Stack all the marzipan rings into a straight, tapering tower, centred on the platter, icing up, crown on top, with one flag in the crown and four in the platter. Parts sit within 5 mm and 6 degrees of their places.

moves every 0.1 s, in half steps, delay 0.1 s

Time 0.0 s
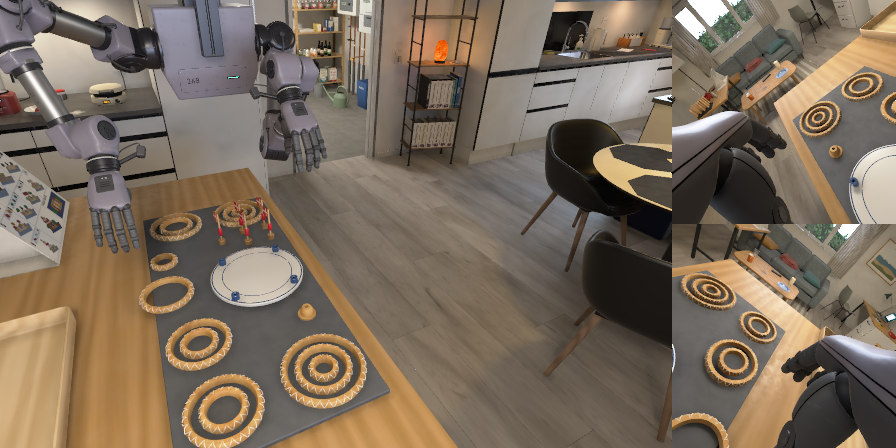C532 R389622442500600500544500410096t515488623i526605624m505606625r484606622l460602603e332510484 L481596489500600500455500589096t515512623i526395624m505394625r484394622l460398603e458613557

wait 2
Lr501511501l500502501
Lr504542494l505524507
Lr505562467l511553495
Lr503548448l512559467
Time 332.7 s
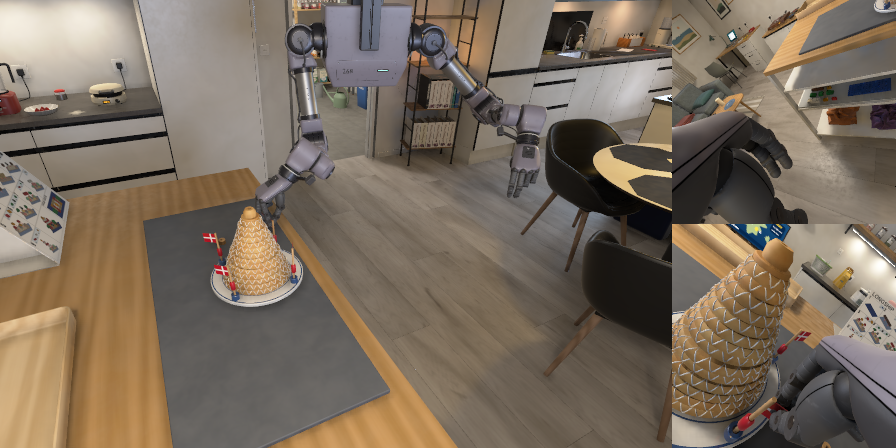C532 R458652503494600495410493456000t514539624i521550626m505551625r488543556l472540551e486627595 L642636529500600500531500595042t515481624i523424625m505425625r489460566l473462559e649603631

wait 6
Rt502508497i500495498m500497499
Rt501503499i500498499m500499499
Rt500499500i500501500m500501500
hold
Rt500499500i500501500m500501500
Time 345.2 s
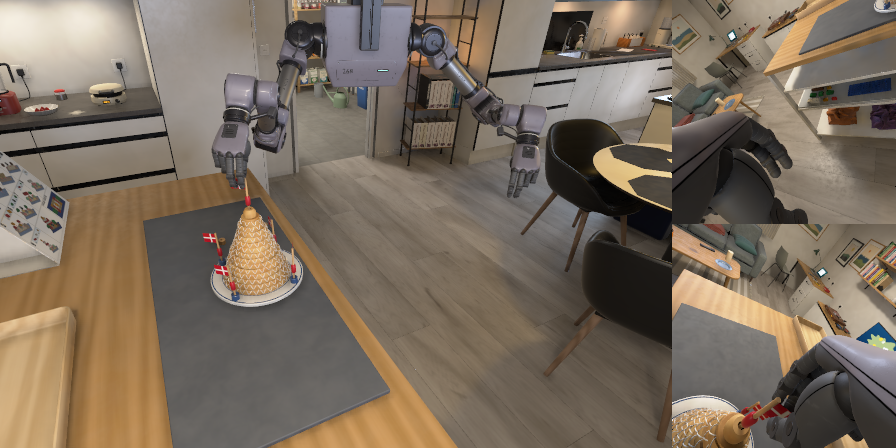C532 R448605473498600494493494400019t515530624i522564625m505564625r488542560l473538555e453608563 L642636529500600500531500595042t515481624i523424625m505425625r489460566l473462559e649603631

Rt500488501i501512501m500511501r500499505
Rt500488500i501511500m500511500r500499504l500500502
Rt500489500i501510500m500511500
hold
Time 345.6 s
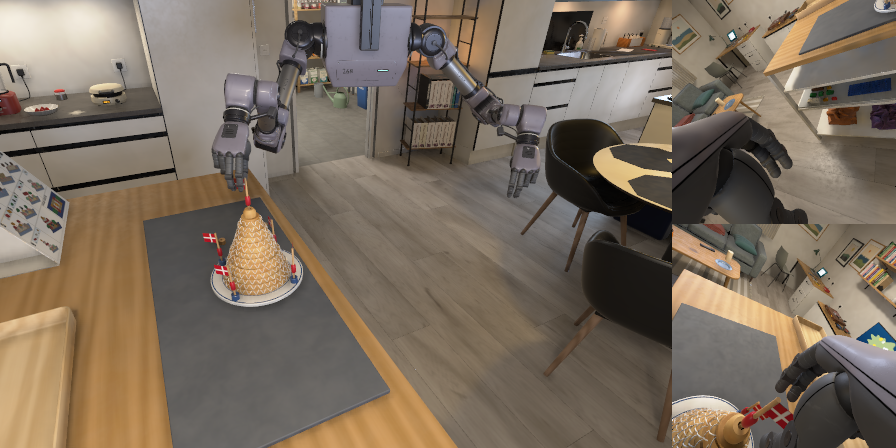C532 R448605473498600494493494400050t515515625i523580625m505579625r489540566l473538559e453608563 L642636529500600500531500595042t515481624i523424625m505425625r489460566l473462559e649603631

hold
hold
hold
R500498500
R500490500
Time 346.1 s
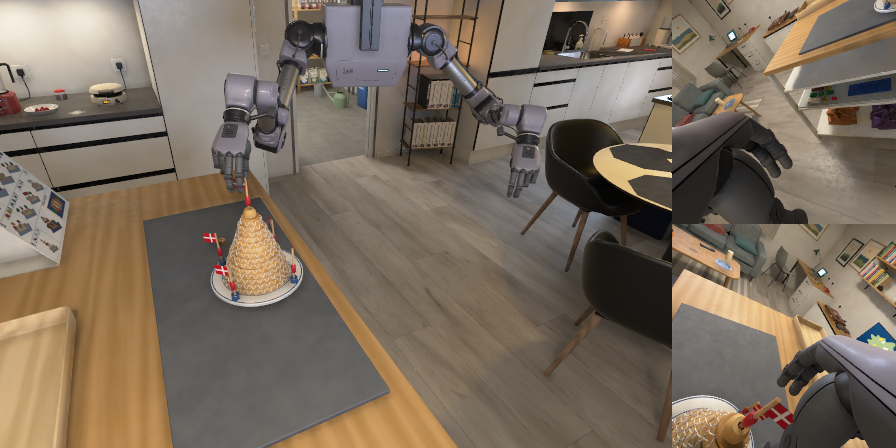C532 R448605473498600494493494400060t515509625i524584626m505584625r489540566l473538559e453608563 L643636529500600500531500595042t515481624i523424625m505425625r489460566l473462559e649603631

R500476500
R500462500
R489454502
R457460508
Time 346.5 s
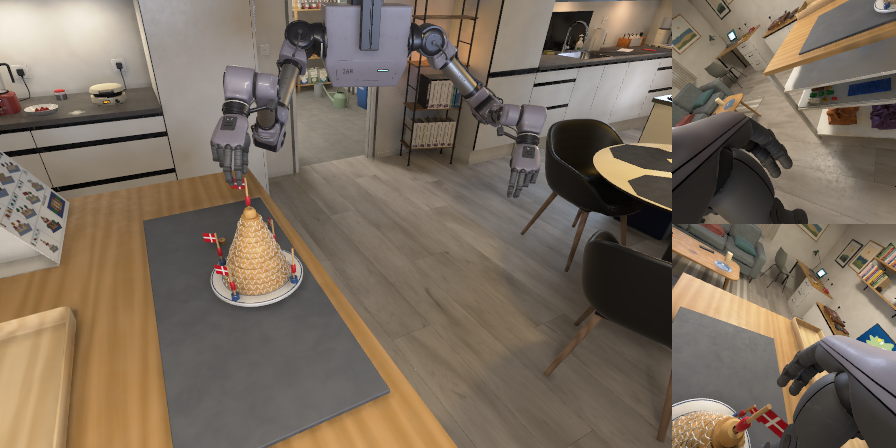C532 R448598473498600494493494400060t515509625i524584626m505584625r489540566l473538559e452605560 L643636528500600500531500595042t515481624i523424625m505425625r489460566l473462559e649603631

R422468514502496499500
R398480520504494499500
R388488522505494497500
R391494523505492497500
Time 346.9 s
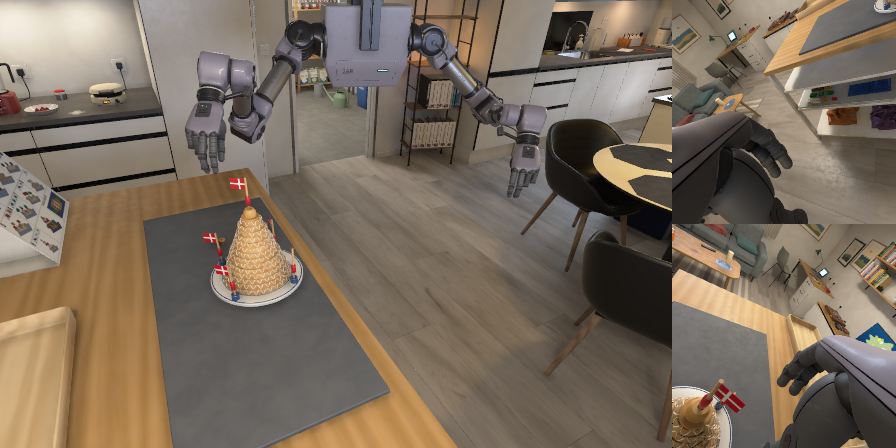C532 R429593477499600497496497400060t515509625i524584626m505584625r489540566l473538559e430597566 L642636528500600500531500595042t515481624i523424625m505425625r489460566l473462559e649603631

R394496521505494497500
R416496516504496499500
R437498512
R468498505500498500500
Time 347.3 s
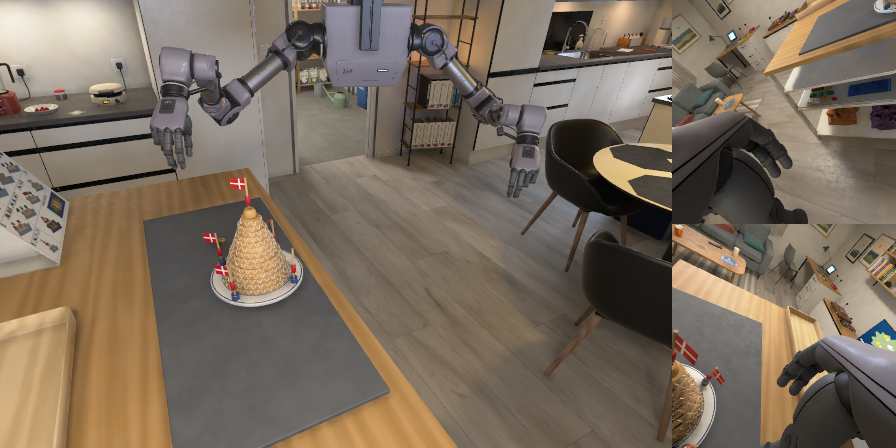C532 R411592481500600500500500400060t515509625i524584626m505585625r489540566l473538559e413586574 L642636529500600500531500595042t515481624i523424625m505425625r489460566l473462559e649603631

R489500502
hold
hold
hold
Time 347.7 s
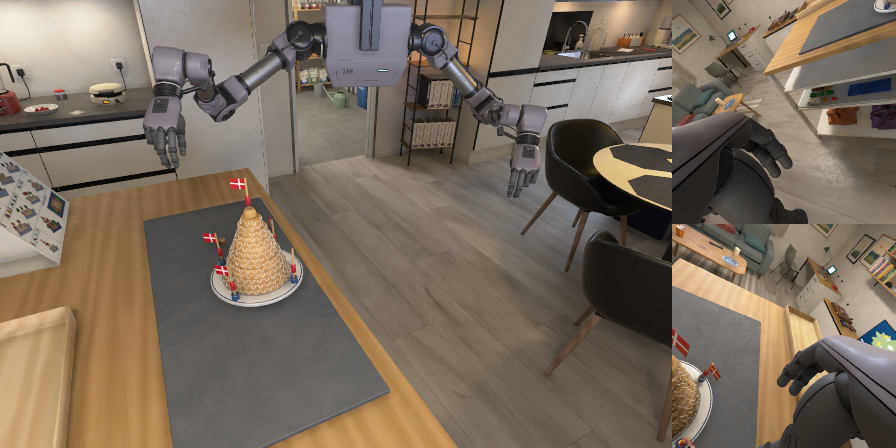C532 R409592481500600500501500400060t515509625i524584626m505584625r489540566l473538559e412585575 L643636529500600500531500595042t515481624i523424625m505425625r489460566l473462559e649603631

hold
hold
hold
hold
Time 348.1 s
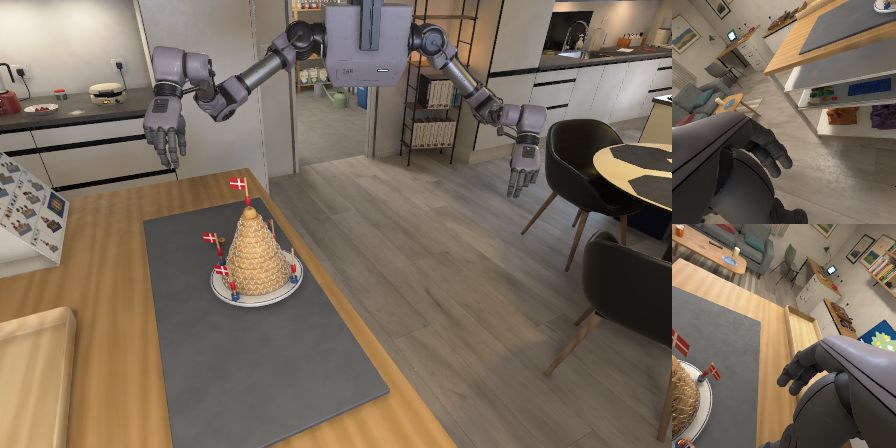C532 R409592481500600500501500400060t515509625i524584626m505584625r489540566l473538559e412585575 L642636529500600500531500595042t515481624i523424625m505425625r489460566l473462559e649603631

hold
hold
hold
hold
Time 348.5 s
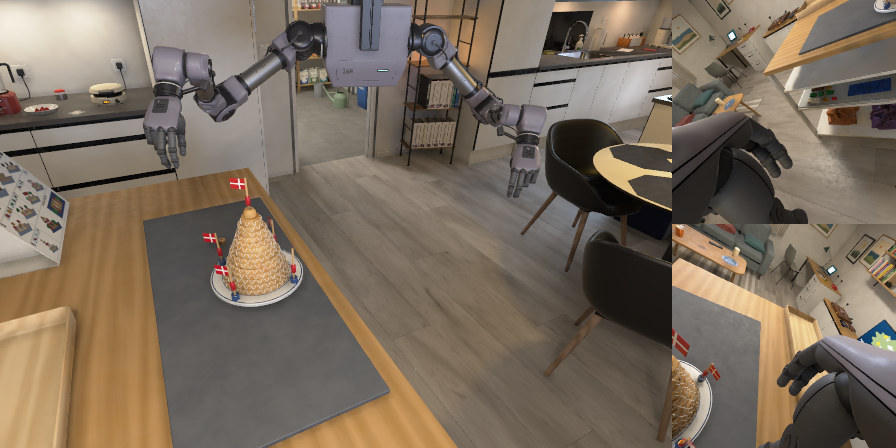C532 R409592481500600500501500400060t515509625i524584626m505584625r489540566l473538559e412585575 L642636529500600500531500595042t515481624i523424625m505425625r489460566l473462559e649603631

done
